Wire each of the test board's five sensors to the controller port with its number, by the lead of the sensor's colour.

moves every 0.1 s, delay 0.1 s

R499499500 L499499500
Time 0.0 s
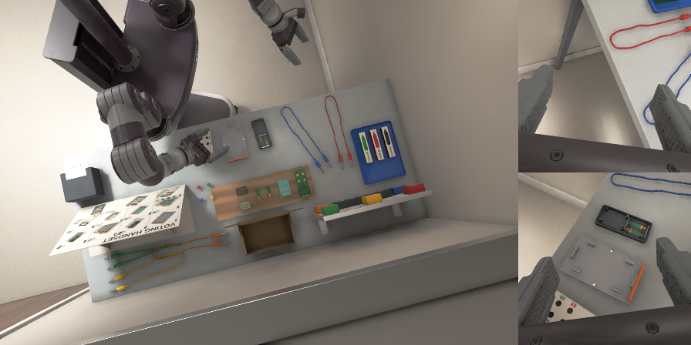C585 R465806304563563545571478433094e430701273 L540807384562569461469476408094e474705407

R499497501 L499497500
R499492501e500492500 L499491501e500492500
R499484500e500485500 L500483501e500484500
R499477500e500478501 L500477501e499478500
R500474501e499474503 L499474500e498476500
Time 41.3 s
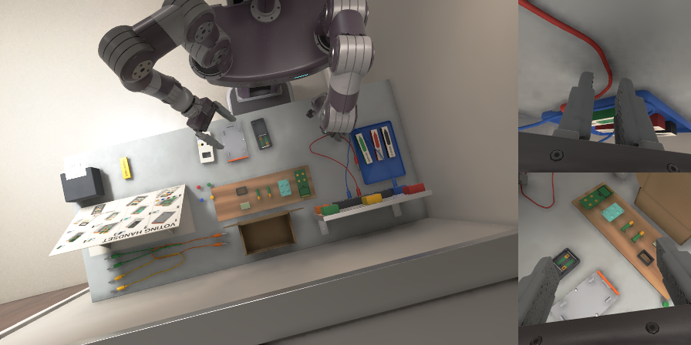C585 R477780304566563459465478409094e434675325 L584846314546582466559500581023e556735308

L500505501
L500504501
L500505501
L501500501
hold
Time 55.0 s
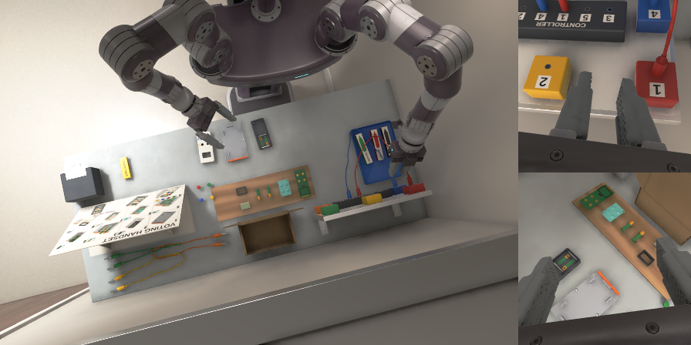C585 R477780305566563459465478409094e434675325 L609787273497582443600500495026e595676327

L446482491498523501500
L448483483498523501500
L451485476498523501500
L454487471498523502500
L455487469498522502500
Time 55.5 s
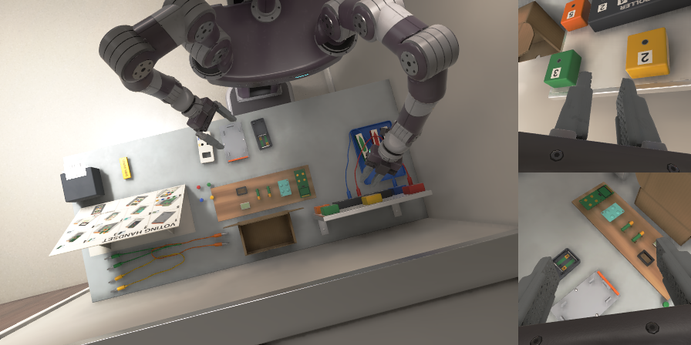C585 R477780304566563459465478409094e434675325 L583779262473580446590500456026e584672323

L455487469498522502500
L456487470497522502500
L456487470497522502500
L456486470498522502500
L466489477499517501500
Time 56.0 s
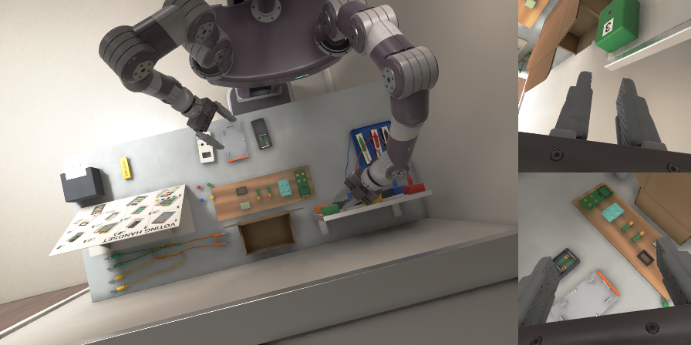C585 R477780304566563459465478409094e434675325 L559772245452577459565500424026e576676313

L483494490499508501500
hold
hold
L501499501
B501498497
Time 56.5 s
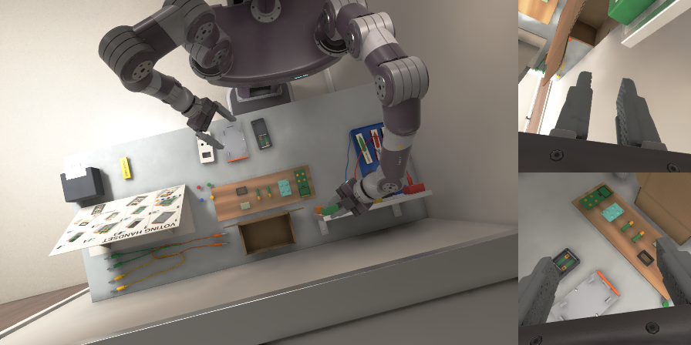C585 R477780305566563459465478409094e434675325 L555771243448576462560500420026e574677312

B506491490
B512480480
B518469469
B522460459
B526453450
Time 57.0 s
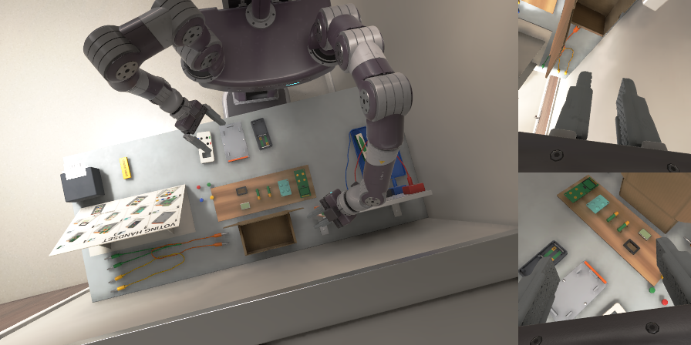C585 R460780299562563453457478413094e418675323 L533771230445576466553500415026e557677297

B529447445
B531444441
B531442439
B531442440
B530445443
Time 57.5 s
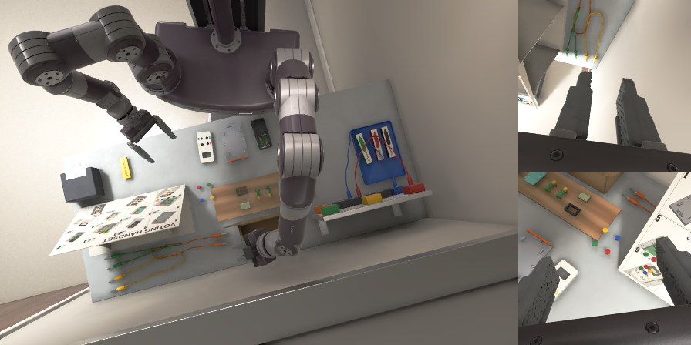C585 R421780291552563442441478423094e389675323 L479771210439576478535501406026e521677273

B528450447
B524456454
B520464463
B515474473
L505498502 B509485483
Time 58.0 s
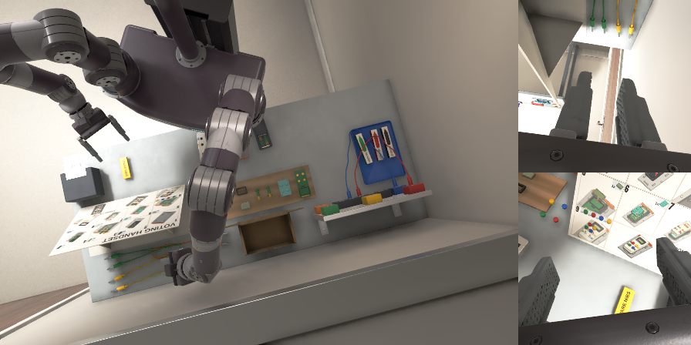C585 R383780291541563434428478434094e355674329 L425771201437577489518500402026e475677254

hold
hold
hold
hold
hold
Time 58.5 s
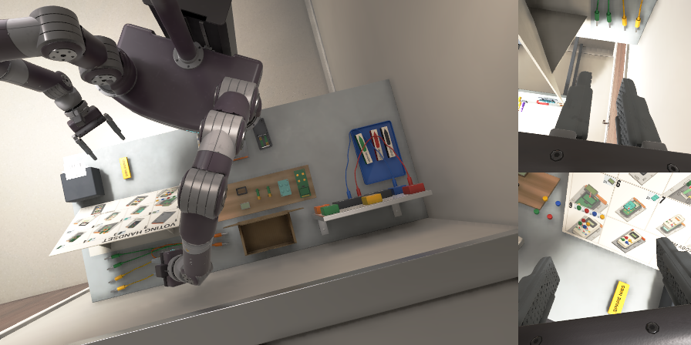C585 R383780292540563434427478435094e353675330 L424771201436576489517500401026e472677254

hold
hold
hold
hold
L502522502
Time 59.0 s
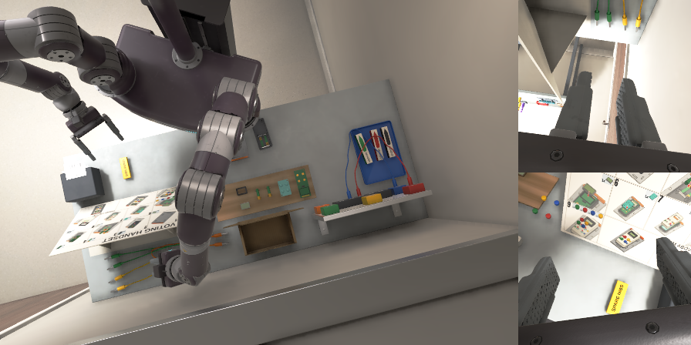C585 R382780292540563434427478435094e353675330 L423771201436576489517500401026e472677254

L501545502500500500497
L501556501
L501555501
L501554504
L501552506
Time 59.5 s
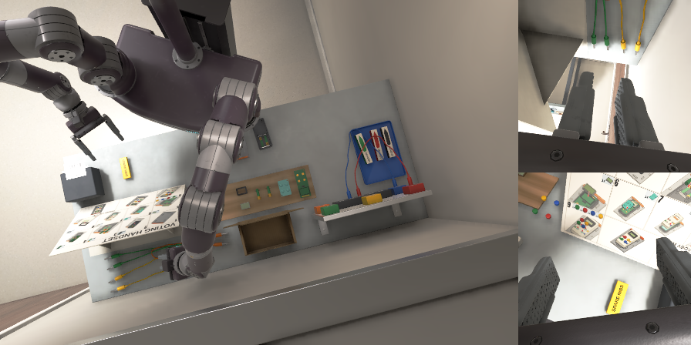C585 R382780292540563434427478435094e353675330 L423795201436576490516501401023e470692246

L501548509
L499545511
L498544512
L498541511
L500526507
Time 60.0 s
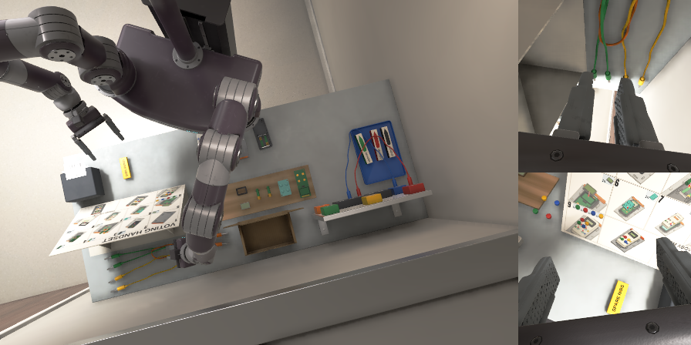C585 R382780292540563434427478435094e353675330 L422822206436576490516501401023e467716240

hold
L501500502
hold
L499501502
L493513502499499500500
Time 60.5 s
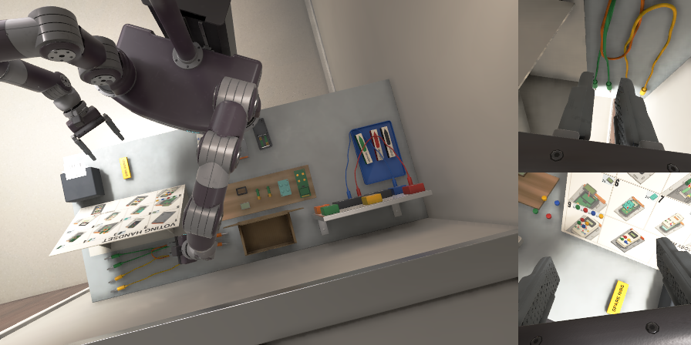C585 R382780292540563434427478435094e353675330 L422825207436577490517500401023e467717240

L487526503
L487528502499499500500
L489525501
L493521500500499500500
L495517500
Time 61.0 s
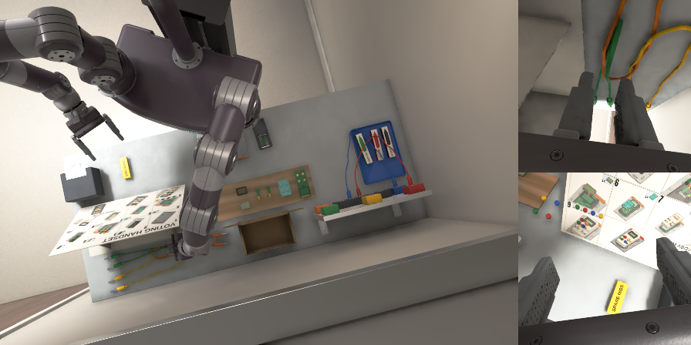C585 R382780292540563434427478435094e353675330 L416839208437577489518500402023e462731241

L498509500
hold
hold
L501499501499500500477
hold
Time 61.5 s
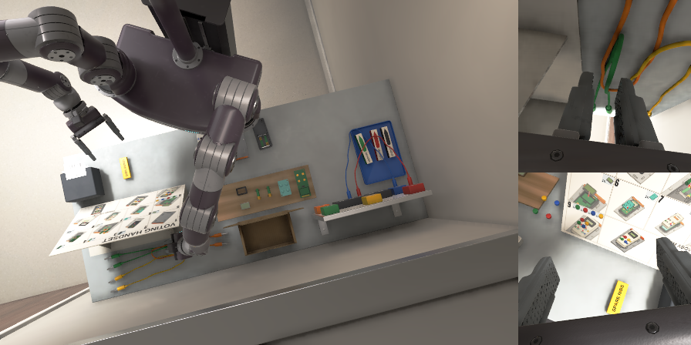C585 R382780292540563434427478435094e353675330 L415841208437577488518500402014e462734242

hold
hold
hold
hold
L504480498
L507462495501500500500
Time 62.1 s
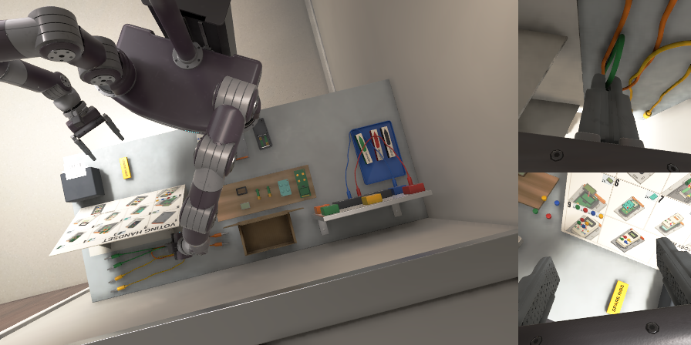C585 R382780292540563434427478435094e353675330 L416838207437576487519499402002e462731242

L508453494
L508453495
L509454495
L509456496501499501500
L508458497500499502500
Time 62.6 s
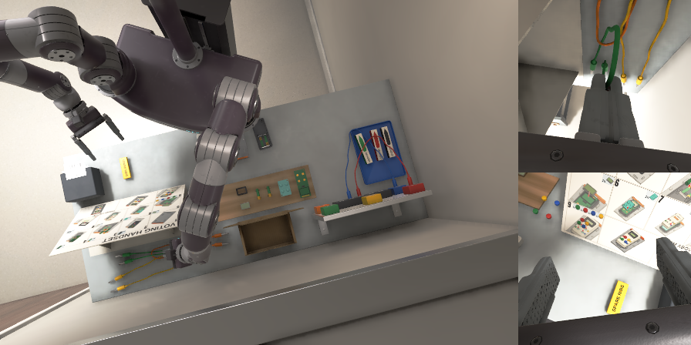C585 R382780292540563434427478435094e353675330 L420815204437577488520500402002e466709242

L507459498500499503500
L507460499500498503500
L508461500500498503500
L508461500499498503500
L507461499499498503500
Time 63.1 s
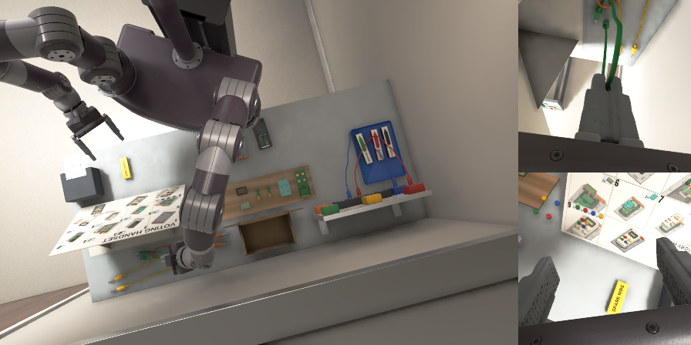C585 R382780292540563434427478435094e353675330 L423796203434574485523500403002e470695245

L507461500499497504500
L506461500499495505500
L505460501499493505500
L505460501499492506500
L504460501498492507500
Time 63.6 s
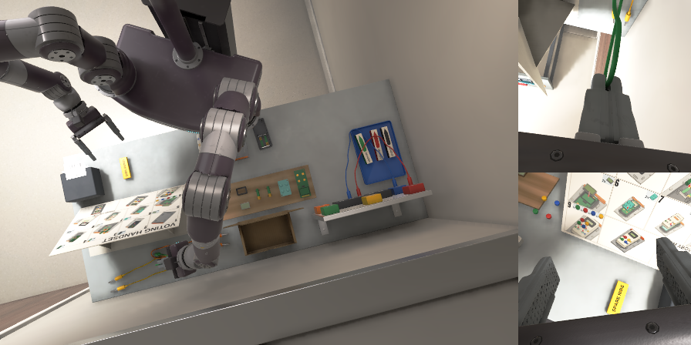C585 R382780292540563434427478435094e353675330 L427773202430567475534500406002e475677255

L503460501497491507500
L503459501497490507500
L503458501496489508500
L501456501495489509500
L500455501494489510500
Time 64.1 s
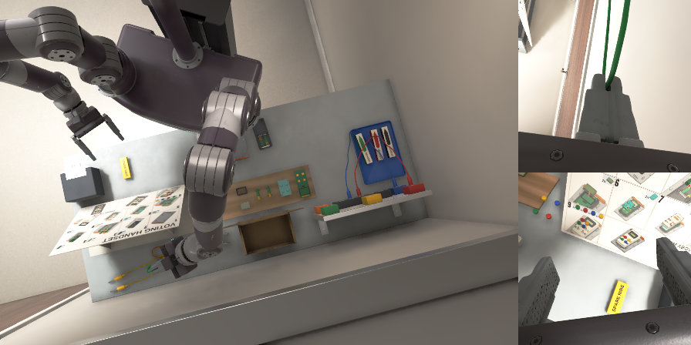C585 R382780292540563434427478435094e353675330 L428754202428556459549500413002e477667265

L498455501492488511500
L497456501491488512500
L497458502491489512500
L496459502490489512500
L496459502489489511500
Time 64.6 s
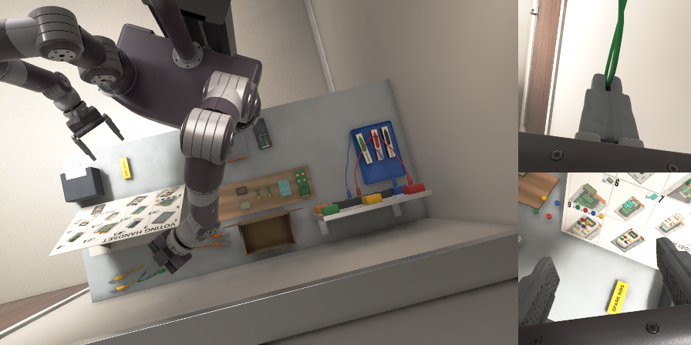C585 R382780292540563434427478435094e353675330 L426729203431531435568500427002e477656281

L497459502489489510500
L498459502489489510500
L498459502488489510500
L498459502488489509500
L498459503488488509500
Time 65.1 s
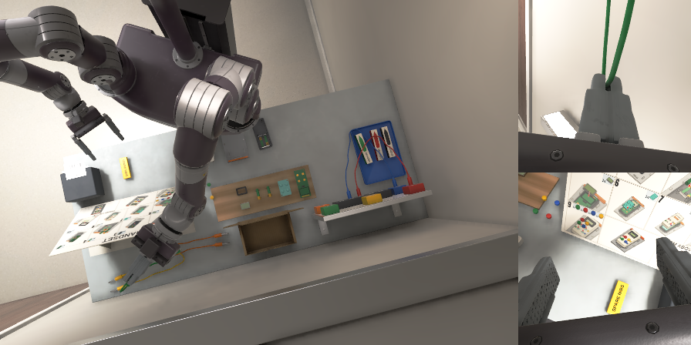C585 R382780292540563434427478435094e353675330 L424707204442504418582500442002e476653292

L498459503487488508500
L498459503486489508500
L499459504486489507500
L499462504487489506500
L500476503492493504500
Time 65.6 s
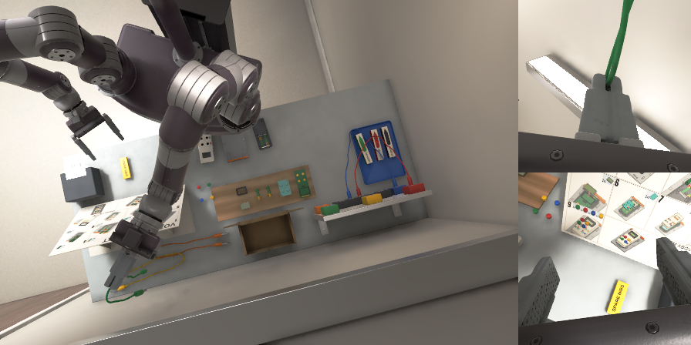C585 R382780292540563434427478435094e353675330 L423688205460480411591500459002e474651297

hold
hold
hold
hold
hold
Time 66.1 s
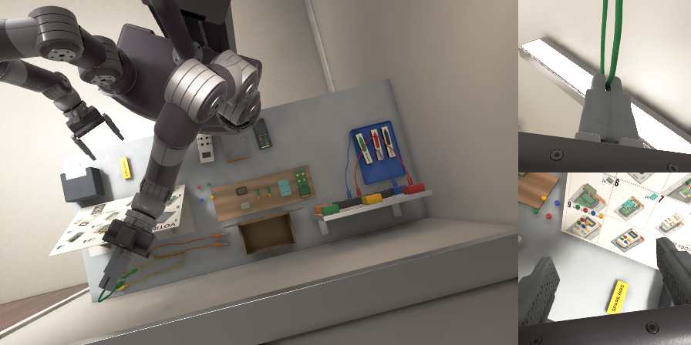C585 R382780292540563434427478435094e353675330 L422684205464475410593500462002e473651298

hold
hold
hold
hold
hold
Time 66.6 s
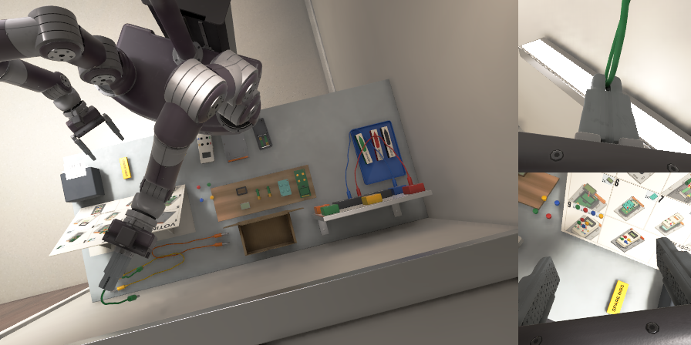C585 R382780292540563434427478435094e353675330 L422684205464475410593500462002e473651298

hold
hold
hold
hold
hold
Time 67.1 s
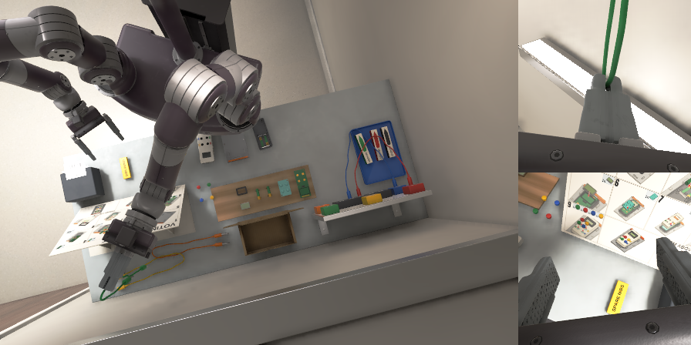C585 R382780292540563434427478435094e353675330 L422684205464475410593500462002e473651298

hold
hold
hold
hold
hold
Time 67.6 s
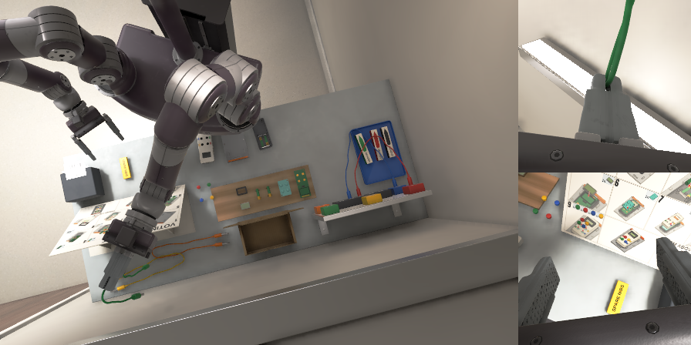C585 R382780292540563434427478435094e353675330 L422684205464475410593500462002e473651298

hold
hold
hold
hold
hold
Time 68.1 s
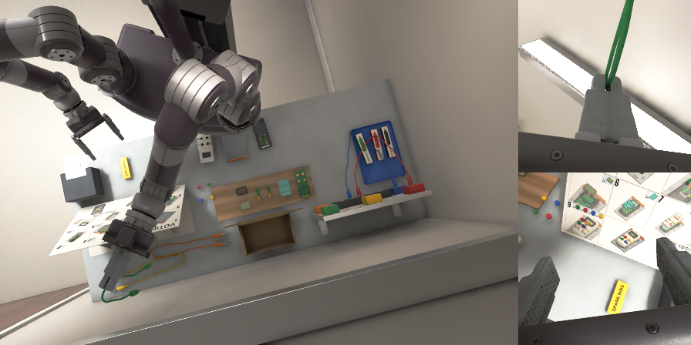C585 R382780292540563434427478435094e353675330 L422684205464475410593500462002e473651298

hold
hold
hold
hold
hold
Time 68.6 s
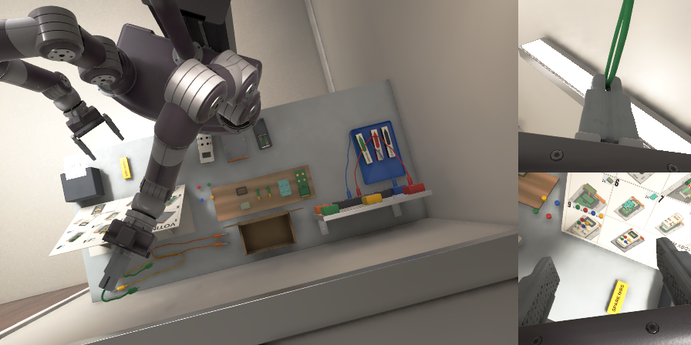C585 R382780292540563434427478435094e353675330 L422684205464475410593500462002e473651298

B498501501
B493503505
B485507511
B476511518
L506497505 B468515524
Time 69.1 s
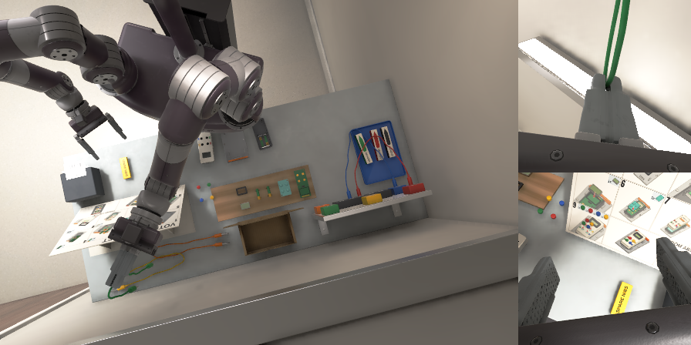C585 R387780294542563435429478433094e358674332 L430684209466475409594500465002e479651304

B461518530
B454521535
B448523539
B443525543
B439527546
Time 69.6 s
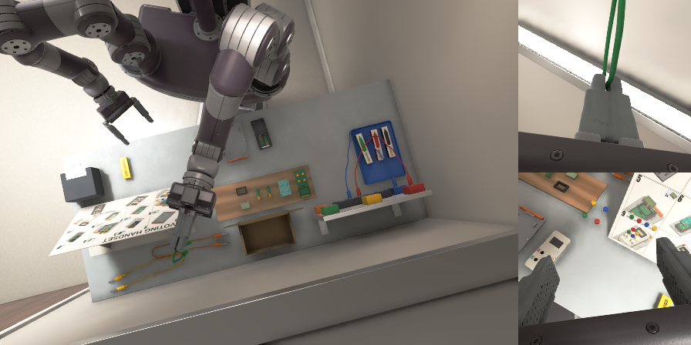C585 R409780307549563440437478425094e373675339 L462684227477475406597500476002e496651324

B437528547
B436528548
B435528548
B436528548
B439527546
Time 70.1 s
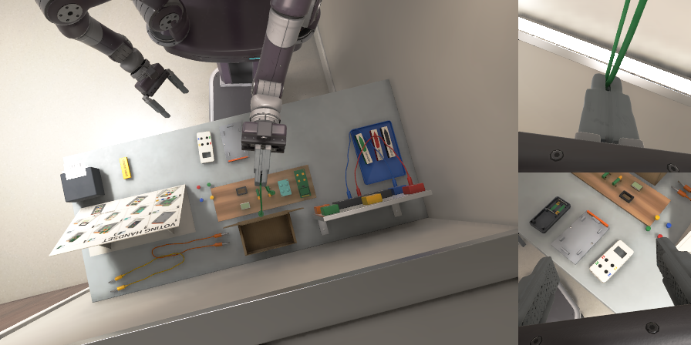C585 R441780334560563451453478414094e401675360 L509684266496475403600500496002e525651370

B443525543
B448523539
B453521535
B459518531
B467515526
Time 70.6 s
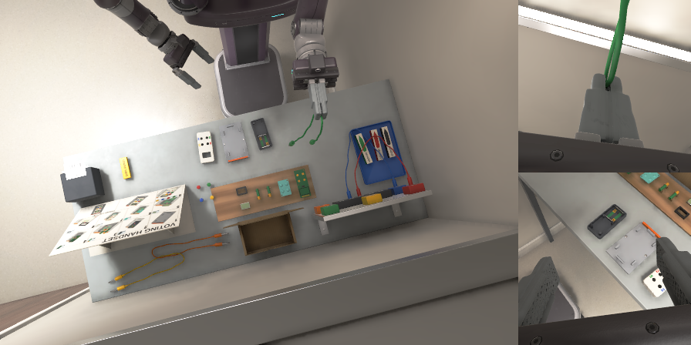C585 R460780355566563459465478409094e415675374 L535684297508474404600500509002e537651399

B475512519
B483508512
B492504506
hold
hold
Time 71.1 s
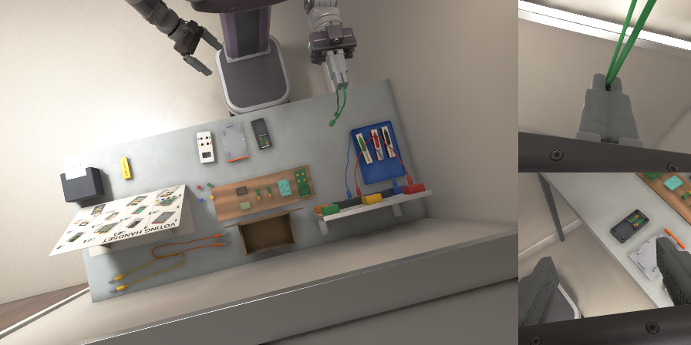C585 R466780364568563462469478407094e422675382 L545684310514474404599500514002e542651415

hold
hold
hold
hold
hold
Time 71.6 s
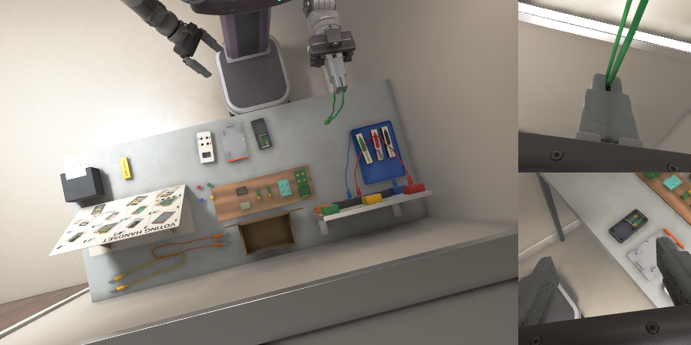C585 R466780364568563463469478407094e422675382 L544684309514475404599500514002e542651415

hold
hold
hold
hold
hold
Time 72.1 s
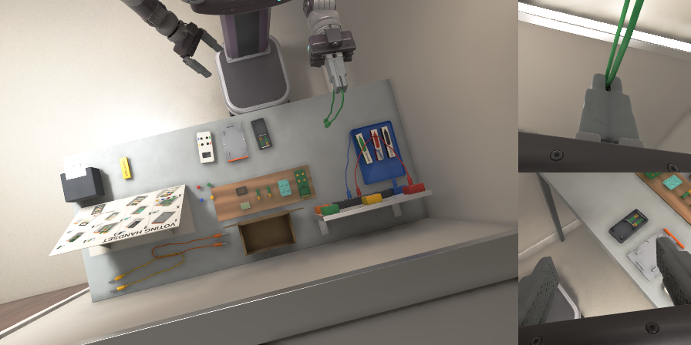C585 R466780364568563463469478407094e422675382 L544684309514475404599500514002e542651415

hold
hold
hold
hold
L501521499508499501500
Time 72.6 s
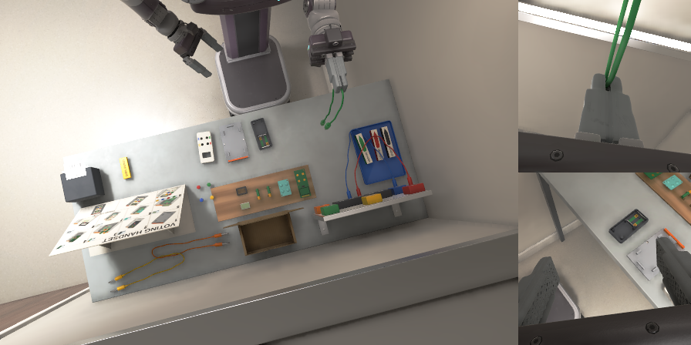C585 R466780364568563463469478407094e422675382 L544684309514475404599500514002e542651415

L502543497515499502500
L502553496518499503500
L502554496519498504500
L501553497519498503500
L501553498519498503500
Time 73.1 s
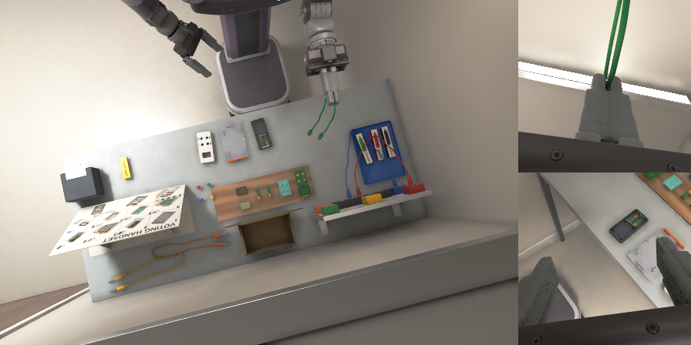C585 R466780364568563463469478407094e422675382 L545710307517506402599500517002e541654408

L501552498519498504500
L501552499519499504500
L501553499519499504500
L502552499519498504500
L502552500519498504500
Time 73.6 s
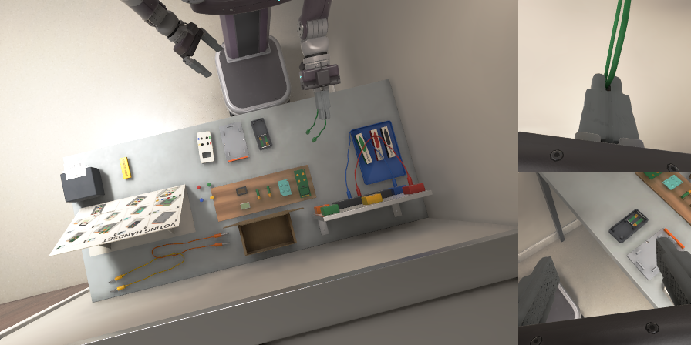C585 R466780364568563463469478407094e422675382 L545739305518540410598500520002e539660397

L504552502518498504500
L512548506514498503500
L520543509511497503500
L525539512509496503500
L528535514507496502500
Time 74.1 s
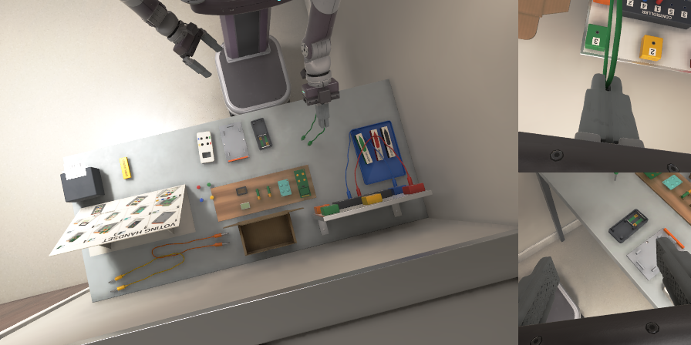C585 R466780364568563463469478407094e422675382 L551762307519561423597500524002e541666388

L529535515506496501500
L529534514506496502500
L528535513506496502500
L528535513507496502500
L528535514507496502500
